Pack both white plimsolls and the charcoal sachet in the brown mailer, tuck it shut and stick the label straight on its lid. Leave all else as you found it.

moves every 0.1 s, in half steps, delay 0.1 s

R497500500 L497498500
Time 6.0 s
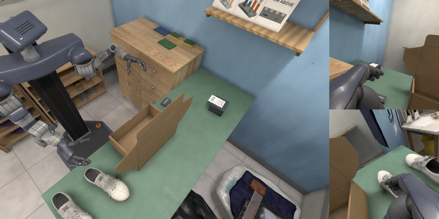C552 R421709335580552529525514404096t515488623i521606624m504606625r487607622l472604602e336745367 L467694477530556423408537491096t515512623i521394624m504394625r487393622l472396602e370725500

hold
Li501500500r500511501l500502501
Li502500500m501500500r500542494l502524507
Li502500500m502500500r502563467l506554496
Lr503550448l507561468
Ll505538455
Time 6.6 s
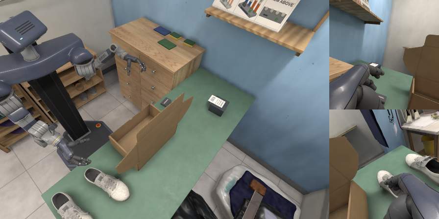C552 R421709335580552529525514404096t515488623i521606624m504606625r487607622l472604602e336745367 L467694477530556423407537491096t515512623i523395624m505394625r488438613l474424609e370725500

Ll501510465
Ll500499487
Lr500499495l501500495
R498496499 L498496499l501499497
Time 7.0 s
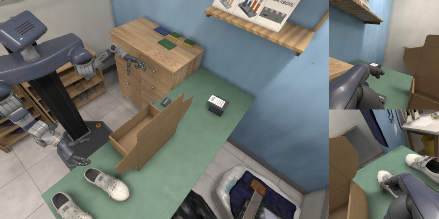C552 R421709335580552529525514404096t515488623i521606624m504606625r487607622l472604602e336745367 L467694477530556423408537491096t515512623i523394624m506394625r490461570l478462563e370725500

R498488499e500490500 L498490499r500500498l501500498e500490500
R498478499e499478502 L497480500r500500499l500500499e500480497
R497470500e497470503 L497470500l500500499e500470497
R497462500e500464500 L497460500e500464500
